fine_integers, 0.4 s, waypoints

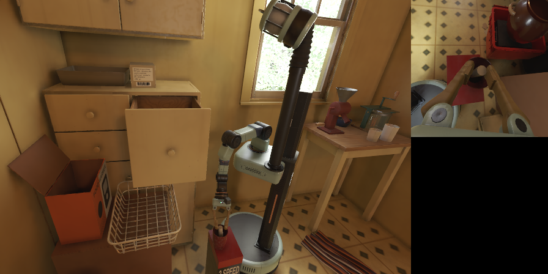R 76 363 576, -35 56 -75, 87 50 -3, 24. Camera -163 990 1326, 45 -79 -41, -85 -52 6
7604,36317,57645,-12458,-21266,-4374,2365

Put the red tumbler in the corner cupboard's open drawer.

4598,35099,60625,-11807,-21891,-2139,4768
